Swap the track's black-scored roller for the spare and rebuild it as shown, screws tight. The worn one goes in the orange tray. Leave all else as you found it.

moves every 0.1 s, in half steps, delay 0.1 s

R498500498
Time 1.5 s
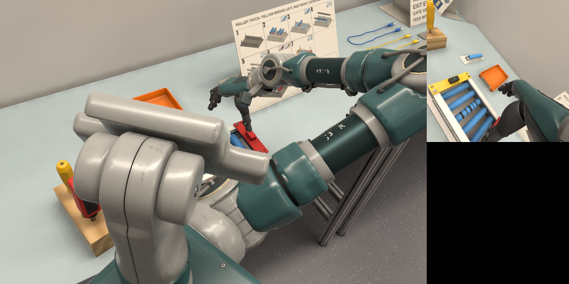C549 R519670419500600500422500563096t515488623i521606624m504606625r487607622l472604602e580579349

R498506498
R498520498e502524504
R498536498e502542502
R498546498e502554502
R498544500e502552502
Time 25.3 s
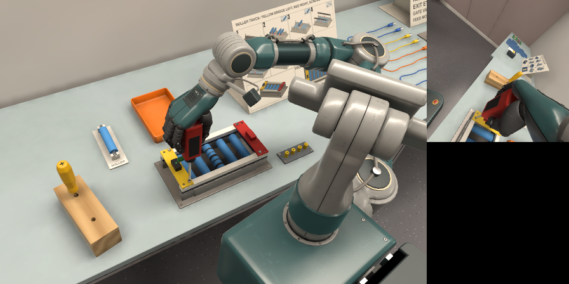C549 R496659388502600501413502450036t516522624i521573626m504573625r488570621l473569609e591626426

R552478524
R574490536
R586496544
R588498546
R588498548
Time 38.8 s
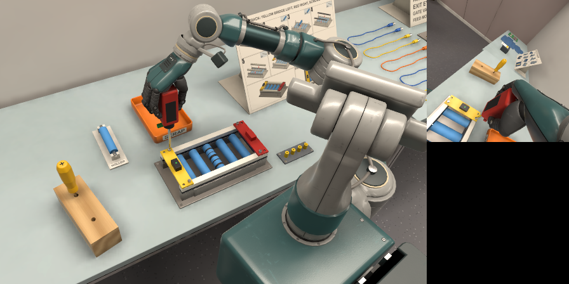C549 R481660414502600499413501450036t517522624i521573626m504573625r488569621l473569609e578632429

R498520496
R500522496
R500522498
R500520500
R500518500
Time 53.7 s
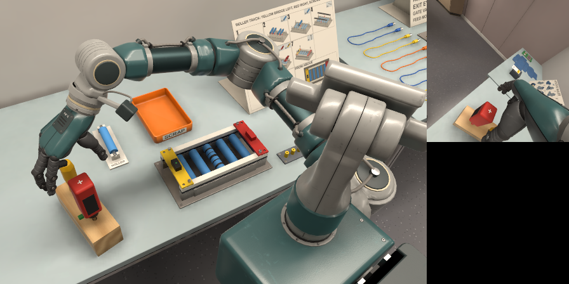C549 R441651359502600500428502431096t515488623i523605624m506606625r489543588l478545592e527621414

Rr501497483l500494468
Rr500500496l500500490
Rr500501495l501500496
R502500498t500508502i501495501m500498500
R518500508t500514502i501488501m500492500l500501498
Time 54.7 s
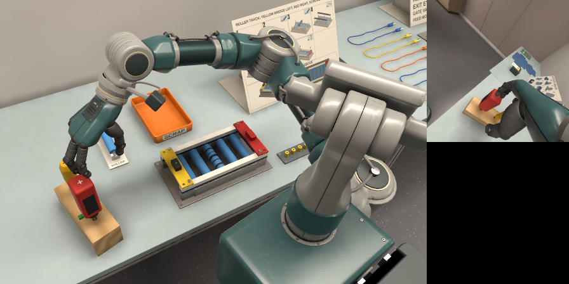C549 R457652370501600500426501433058t515511625i524582625m506587625r490540566l478539560e544623423

R588502562500506500500i500495500m500488500
R588502562500508500500t500502500i500495500m500493500e606516524
R590504562500508498500t500502500m500495500e606512516
R590502564502506498500m500499500e608514510
R590502564502506498500t501510498i499495499m500495498r500500498l501500498e604514502
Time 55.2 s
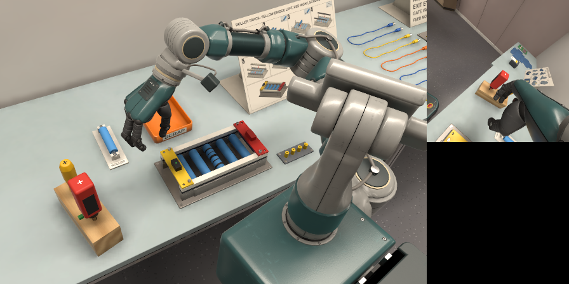C549 R479653387501600501422501438038t515520625i524573625m506575625r490540566l478539560e570627428

R588502564502506500500t500501500i500499500m500498500r500500499l501500500e606518496
R588504562500506500500i500501500e604514488
R590504562500506498500r500500501l500500501
R590502564500506498500t500498500
R590500564502506500500
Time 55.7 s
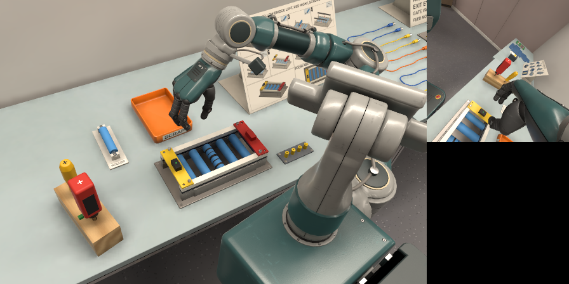C549 R502653404501600501418501442036t515522624i524573625m506573625r490540566l479539559e596631425

R590502564502506500500
R590502564502508500500e584510464
R588504562500508498500e576502462
R588504564500506498500
R586510560500506498500
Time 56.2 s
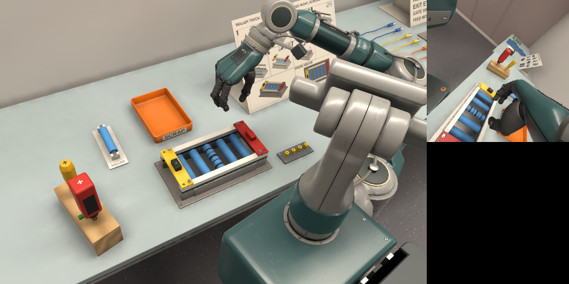C549 R525654421501600501415501447037t515521624i524573625m506573625r490540566l479539559e617633416

R580516556502506500500
R556532538502504500500
R532548522
R510558506
R502558500
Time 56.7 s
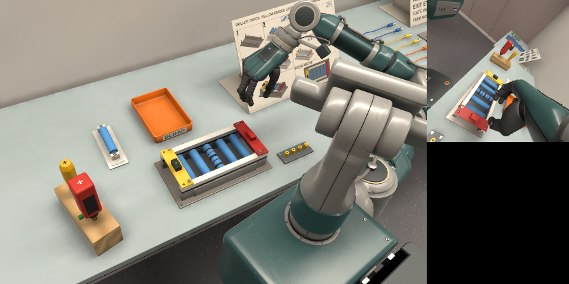C549 R537663430501600501414501450037t515521624i524573625m506573625r490540566l479539559e626635410

R500556496
R500556498
R500554498
R500556498
R500556496
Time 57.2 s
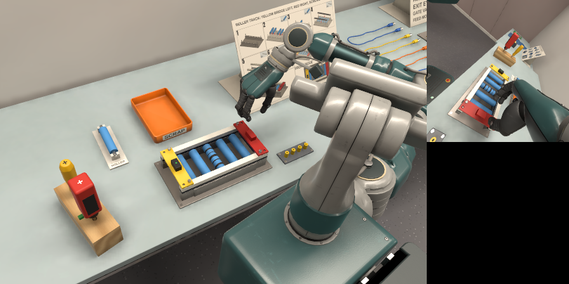C549 R537678430501600501414501449037t515521624i524573625m506573625r490540566l479539559e628638408

R500554496
R500554496
R500554498
R500550498
R500542496
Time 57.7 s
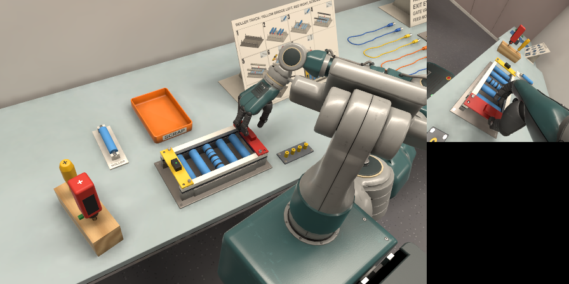C549 R537691430501600501414501449037t515521624i524573625m506573625r490540566l479539559e628640408

R498526496
hold
hold
R500498498
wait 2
Rt500502500i500498500m500497500
Rt500505500i500496500m500495500
Ri500496500m500495500
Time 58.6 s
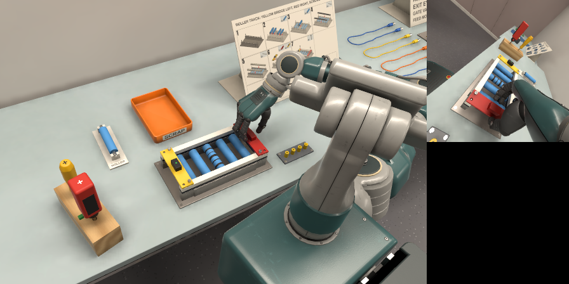C549 R537695430501600501414501449034t515522624i524572625m506571625r490540566l479539559e628640408

Rt500504500i500496500m500495500
Rt500504500i500496500m500495500
Rt500504500i500496500m500495500
Rt500504500i500496500m500495500
Rt500504500i500496500m500494500
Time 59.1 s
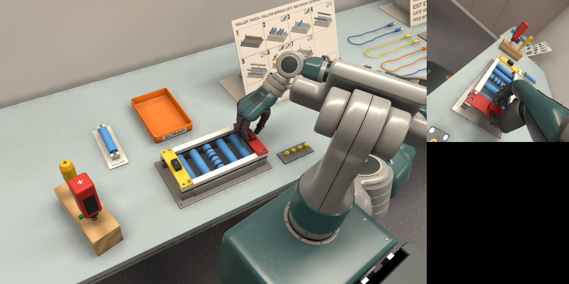C549 R537695430501600501414501449020t515529624i524565625m506563626r490540566l479539559e628640408

Rt500504500i500496500m500500499
Rt500504500i500495500m500501499
Rt500501500i500499500m500497499
Rt500508497i499496498m500493498r500500499l500500499
Rt501517494i498492497m499489496r500500497l500500497
Rt502523491i498489496m499488495l501500497
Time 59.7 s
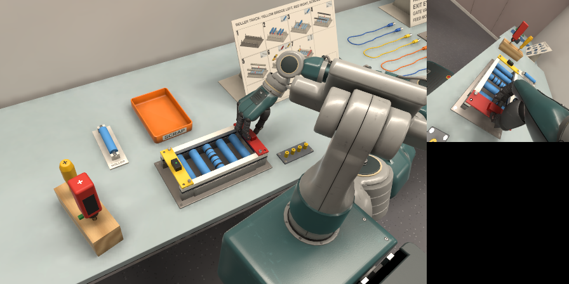C549 R537695430501600501414501449014t515532624i523561625m507561625r490540566l479539559e628640408

Rt502522492r500500497
R500494496r500500497l501501498
R500490496l500500498
R500488498m499488495r500500497l500500498
R500490498r500500497l500500498
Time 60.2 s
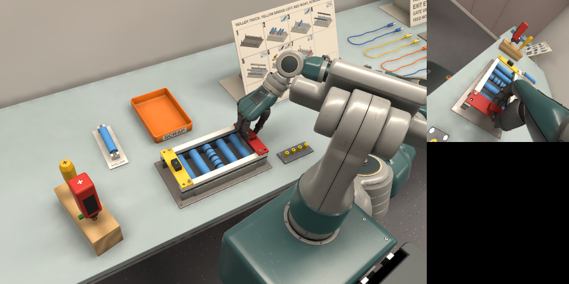C549 R537694430501600501414501449013t515533624i523561625m506561625r490540561l479540555e628640408

R498492498
R498492496r500501497l500501498
hold
R500496496
Rr499501499l500501499
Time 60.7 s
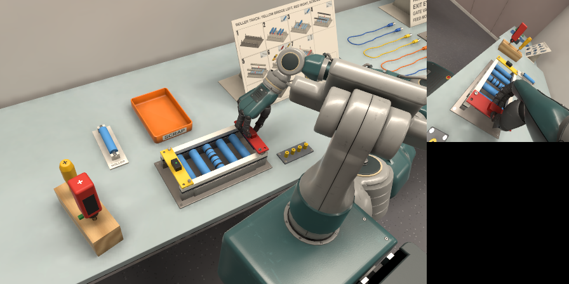C549 R537692430501600501414501449013t515533624i523561625m505560625r490541557l478541552e628640408

hold
hold
Rt502521492r500502499
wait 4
R500488496
R500476496
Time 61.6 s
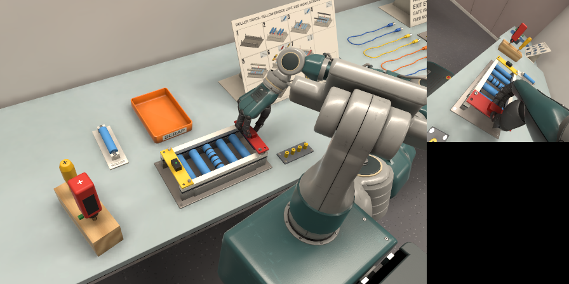C549 R537692430501600501414501449013t515533624i523561625m505560625r490543556l478541551e628640408

R500464498
R502462500
R514472512
R532486528
R554494550
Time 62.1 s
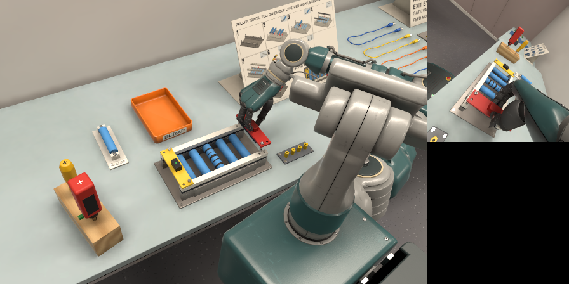C549 R540685433501600501414501449013t515533624i523561625m505560625r490543556l478541551e629639407

R568496564500498500500
R574496572
R576498572500498500500
R574504570502498500500
R568514564502498500500
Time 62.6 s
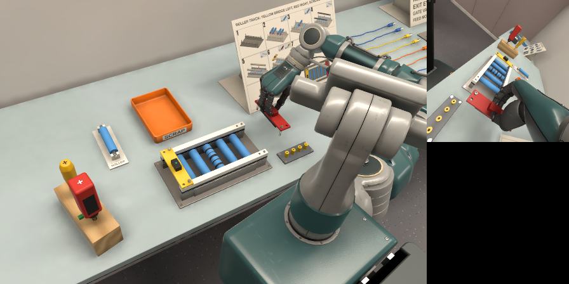C549 R556685449500600501414500448013t515533624i523561625m505560625r490543556l478541551e631638405

R548534544
R526552524e494504508
R510556506e496502506
R502546500
R500538496
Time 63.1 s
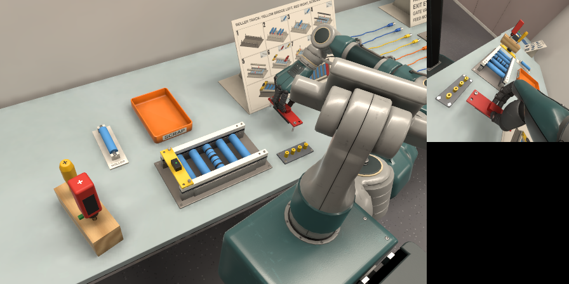C549 R565695458500600501415501448013t515533624i523561625m505560625r490543556l478541551e630639407

R500534496
R500528498
R498524498
R498522496t501520492m500487494
R500520496
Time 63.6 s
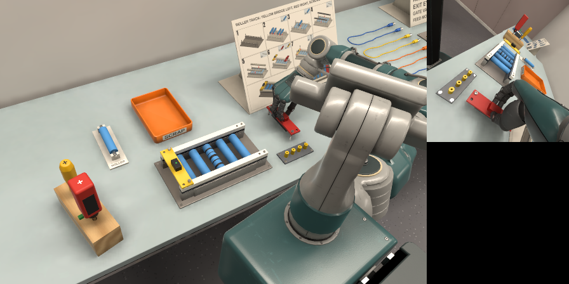C549 R565703458500600501415501448013t515533624i523561625m505560625r490543556l478541551e629641407

R500516498
R500512498
R500508496
Rt501516495i499493498m500491496
R500500496t500505499i500498500m500497499
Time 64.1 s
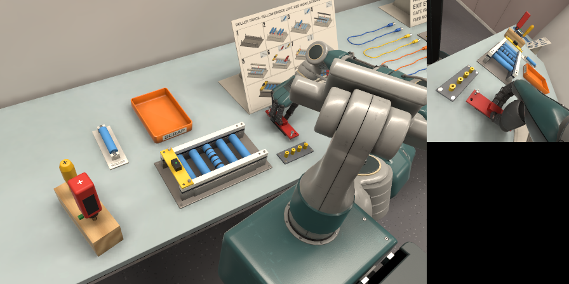C549 R565707457500600501415501448013t515533624i523561625m506560625r490543556l478541551e629641407

Rt500499500i500501500m500501500
Rt500499500i500501500
Rt500499500i500502500m500502500
Rt500498500i500503500m500502500
Rt500495500i500505500m500506500r500499501l500499501
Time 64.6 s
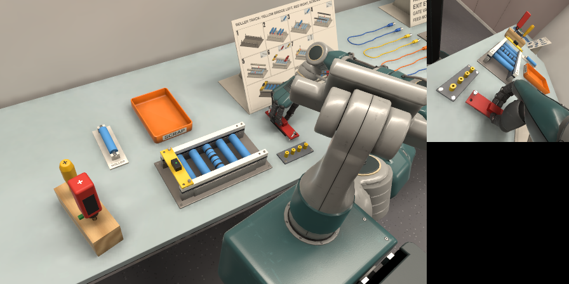C549 R565707457500600501415501448018t515530624i523563625m506563626r490543556l478541551e629641407

Rr500499502l501498503
Rr500498506l501498505
Ri500501500r500499504l500500504
Rr500499506l500500503
Rr500499505
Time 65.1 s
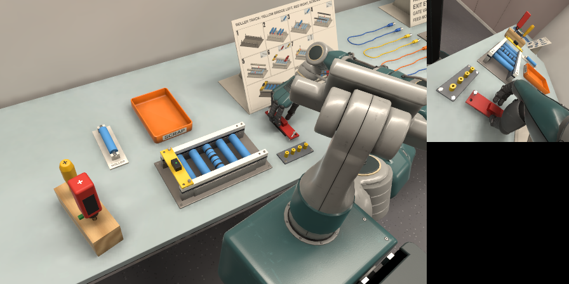C549 R565707457500600501415501448027t515526624i523567625m506568626r490541561l478540556e629641407

Rr500499503l500500502
Rr500500502
Ri501501500l501500502
Rl501500501
R500486498t500496500i500505500m500504499
R500462498l500500501
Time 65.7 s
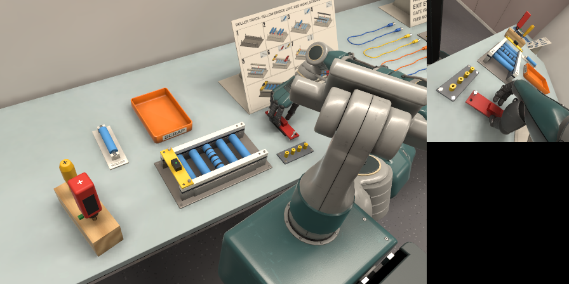C549 R565707457500600501415501448030t515525624i524570625m506569625r490540566l479540559e629641407

R498436496
R498420496
R484422486
R458434468
R432456450
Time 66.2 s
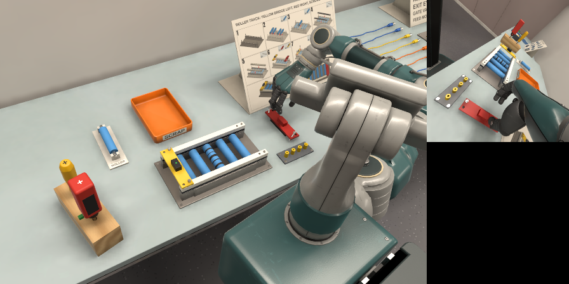C549 R562690455500600501415501448036t515522624i523573625m506572625r490540566l478540560e630639406

R414478438
R406492432
R404498428
R406498428e476500522
R406498428500502500500
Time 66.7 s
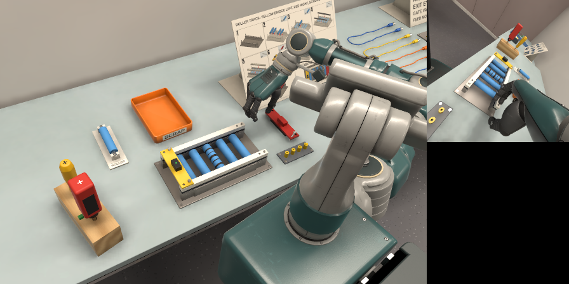C549 R539687439501600502415501448036t515522624i523573625m506572625r490540566l478540560e626639410

R404496430
R404500430
R404500430
R404500428500502502500
R404498428e436506534
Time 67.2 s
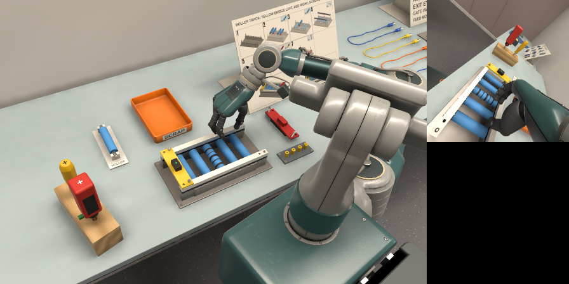C549 R513687420501600502414501449036t515522624i523573625m506572625r490540566l478540560e613642418

R404498430e428504534
R404498430e418502534
R404500428498500500500e410502532
R414506436
R430520448500502500500
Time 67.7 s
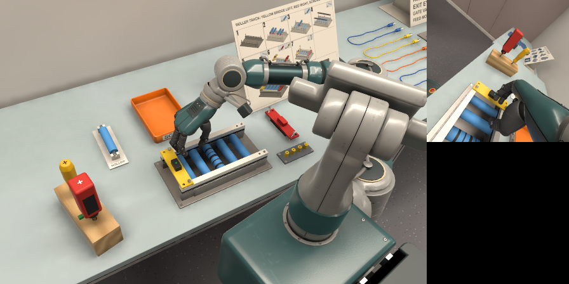C549 R492687405501600501414501449036t515522624i523573625m506572625r490540566l478540560e592642426

R454534464
R480542482
R496534494
hold
hold
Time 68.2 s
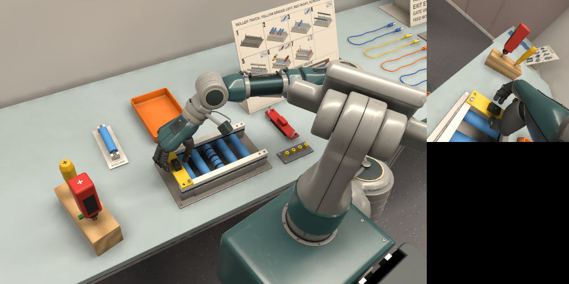C549 R486695401501600501413501450036t515522624i523573625m506572625r490540566l478540560e586646427

hold
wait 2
Rt500505500i500495500m500496500
hold
Rt500505500i500495500m500496500
Rt500504500i500495500m500496500
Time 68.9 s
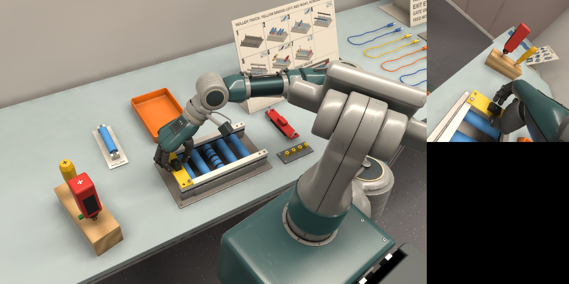C549 R486695401500600501413501450027t515526624i523568625m506568625r490540566l478540560e586646427

Rt500503500i500495500m500496500
Rt500503500i500495500m500496500
Rt500504500i500495500m500496500
Ri500499500m500496501
Rt500504500m500496500
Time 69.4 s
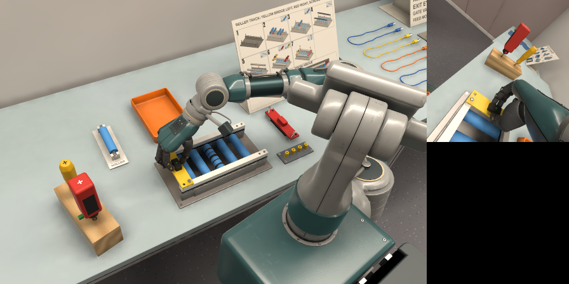C549 R486695401500600501413501450016t515531624i524562626m506562626r490540566l478540560e586646427

Rt500503499i500496499m500499499
Rt501511496i499492498m500495497r500500498l500500498
Rt502519493i498489497m499491496r500500497
R500498498t502521492i498488496m499490496r500500497l501500497
R500492498i498488496r500500497
R500488498r500500497l501501498
R500488496m500490496r500500497l501500498
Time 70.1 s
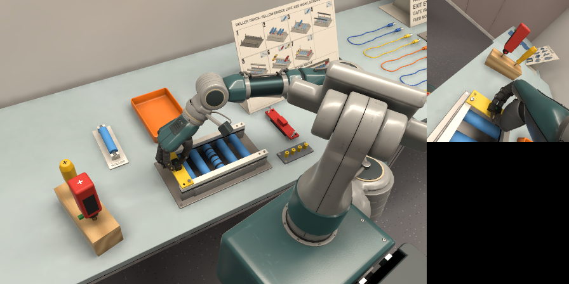C549 R486694401500600501413501450013t515533623i523561626m506561625r490540562l479540556e586645427

R500492496r500500497l500500498
R498492496
Rr500501497l500500498
hold
Rl500501498
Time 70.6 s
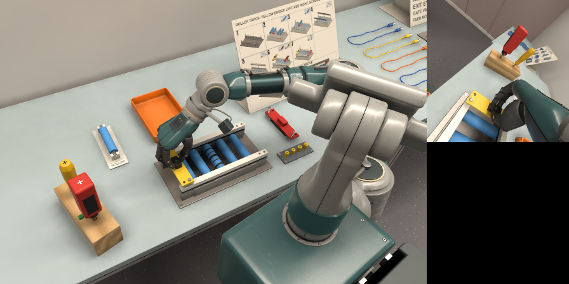C549 R486692401500600501413501450013t515533624i523561626m507561625r490541558l479540553e586645427

hold
Rr499501499l500501499
R500498498
R500488498
R500476496r500502499l500501499
R500464496
R504462498
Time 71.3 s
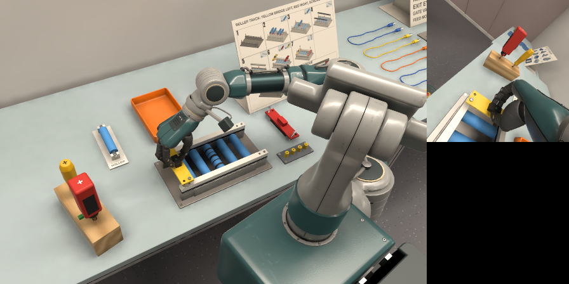C549 R486690401500600501413501450013t515533624i523561626m507561625r490543556l478542551e586644428

R522472506
R546488512
R574496522e580496480
R594498526e602494470
R604498530500500502500e610490460
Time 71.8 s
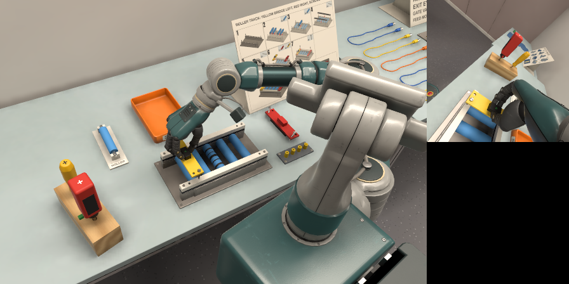C549 R497685404500600501413501450013t515533624i523561626m507561625r490543556l478542551e600641424

R606498530e604490454
R606496532
R606496532
R606496532
R606498532
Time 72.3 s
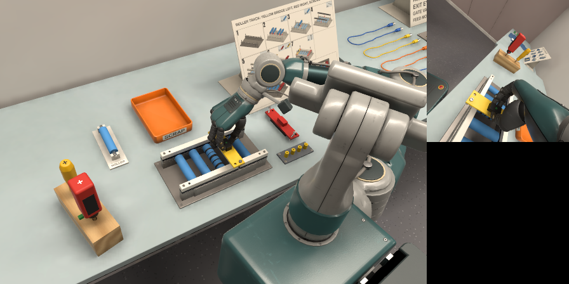C549 R524685413499600501413500450013t515533624i523561626m507561625r490543556l478542551e625639410

R606498532
R606498532
R608498532498502500500
R606500532
R604506532
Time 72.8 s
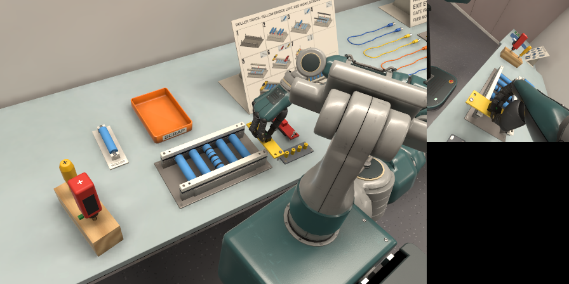C549 R550685422498600500413499451013t515533623i523561626m507561625r490543556l478542551e641635394

R594514528
R566534520
R538554510
R514558504
R502550500
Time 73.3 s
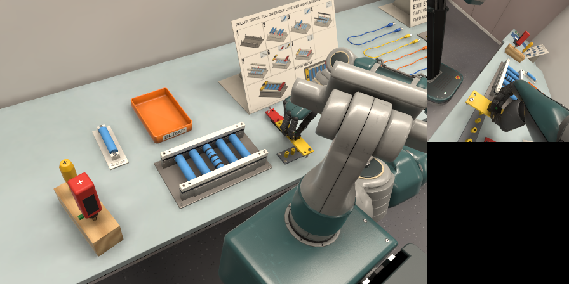C549 R568693427499600499413499451013t515533623i523561626m507561625r490543556l478542551e645633387

R498538498
R498532496
R500526498
R500520498
R500514498
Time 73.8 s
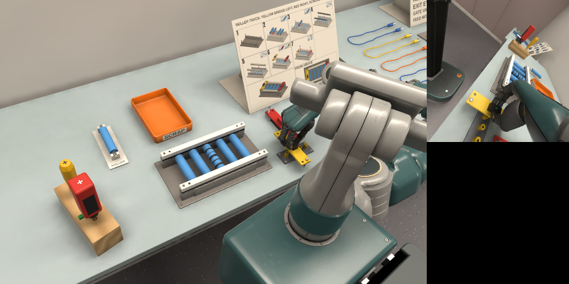C549 R568702427499600499413499451013t515533623i523561626m507561625r490543556l478542551e644633389

R498510496
R498508496t503519494m499489495
Rt502515495i499491497m499492496
Rt501505499i500497499m500497499
Rt500500499i500501500m500501500
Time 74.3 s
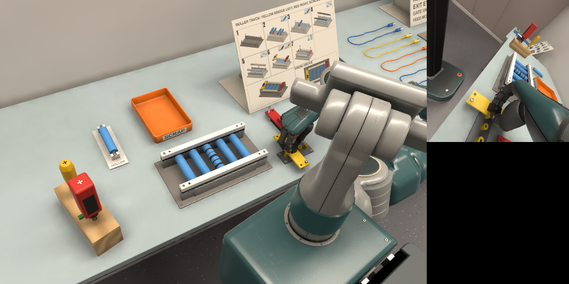C549 R568704427499600499413499451013t515533624i524561626m506561625r490543556l478542551e644633389

Rt500499500i500502500m500502500
Rt500499500i500502500m500502500
Rt500498500i500502500m500502500
R500500498t500496500i500506500m500505500r500499501l500499501
Rt500496500r500500503
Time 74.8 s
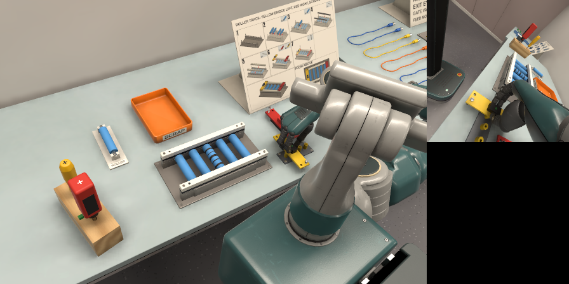C549 R568704427499600500413499451019t515530624i524564626m506564625r490543556l478542551e644633389

Rt500497500r500499505l500499504
Rt500498500r500497505l501498506
Rr500498505
Rr500499504l500500503
Rr500500502l500500502
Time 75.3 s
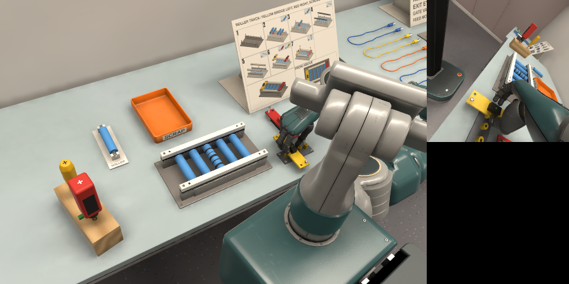C549 R568705427499600500413499451028t515526624i524569626m506568625r490540563l478539557e644633389

Rr500500502
Rr500500502
Rl501500501
R498486498t500499501m500501501
R498466496
R488446490502488500500m500501500
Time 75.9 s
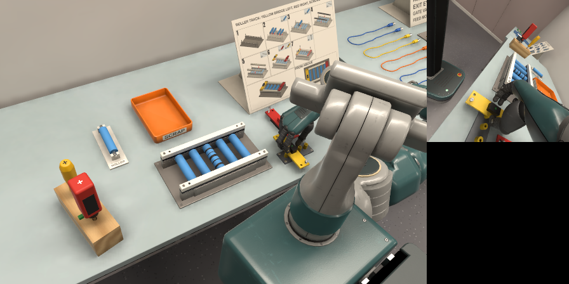C549 R568702427499600500413499451029t514525625i524569626m506569626r490540566l479539559e644633389

R468438480500470500500
R440448468500446500500
R416474458500426500500
R404494450500414498500e414532602
R400500448500410498500e394528604
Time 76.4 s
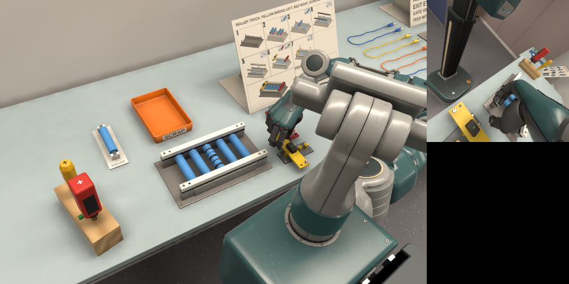C549 R553692419499600500446500416029t514525625i524569626m506569625r490540566l479539559e633638403

R400500446502408498500e378526598
R400500444502408500500e366526588
R400500444500410500500e356524576
R402498446500412500500e348518562
R414508454500422500500e358512544
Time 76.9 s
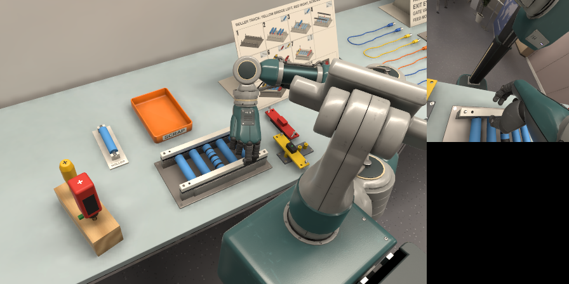C549 R528692407500600501522501403029t514525625i524569626m506569625r490540566l479539559e599644424

R436522464500440500500e392518524
R464536476500464500500e436518510
R486540488e474518502
R496532496502496502500e494516498
R500516498e502510498
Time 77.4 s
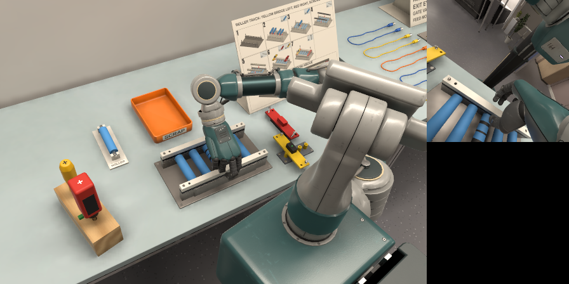C549 R519700402500600501550501414029t514525625i524569626m506569625r490540566l479539559e583648427

hold
hold
hold
hold
Rt501504500i500497500m500498500
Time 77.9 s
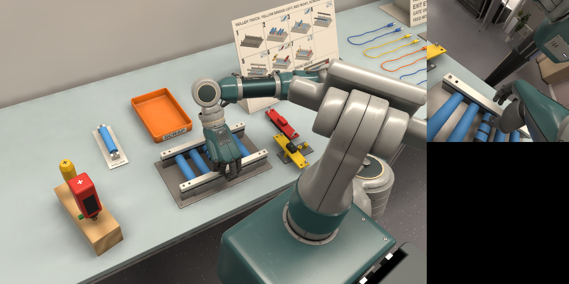C549 R519700402500600502550502414029t514525625i524569626m506569625r490540566l479539559e583648427

Rt501507500i500494500m500495500
Ri500494500m500495500
Rt500506500i500494500m500495500
Rt500506500i500494500m500495500
Rt500501500i500494500m500495500
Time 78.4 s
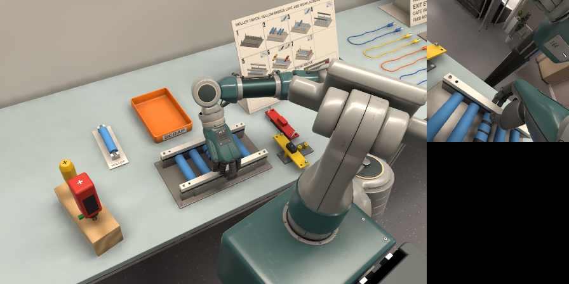C549 R519700402499600502550502414014t515533625i524561626m506562625r490540566l479539559e583648427

Rt500500499i500499499m500495500
Rt500506498i499496498m500499499
Rt501515496i499494498m500498498r500500498l500500499
Rt502521494i499491498m499495497r500500497l500500497
Rt502520493i498489497m499492497r500500497
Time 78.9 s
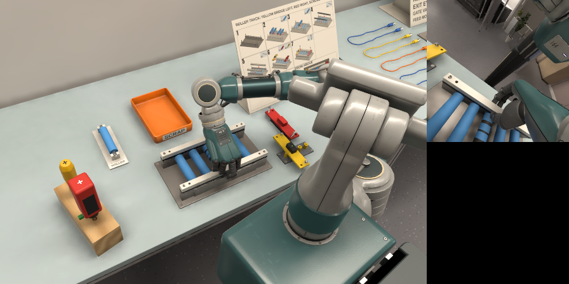C549 R519700402499600502550502414011t515534625i525560626m506561625r490540564l479540557e583648427

R500498496r500500497l501500497
R500496496r500500497
R500494498i498489496r500500497l501501498
R500490498r500500497l500500498
R500488496
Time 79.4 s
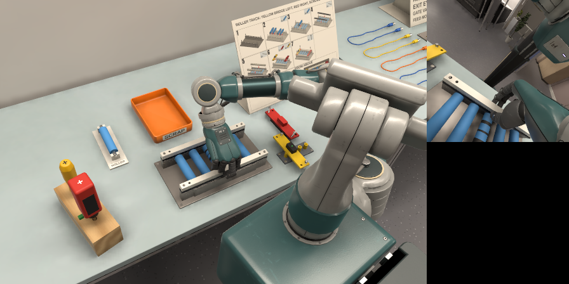C549 R519700403499600502550502414011t515534625i524560626m506560625r490540560l479540554e583648427

R500486496r500501497l500500498
R500490498
R500494498
Rr500501499l500501499
hold
hold
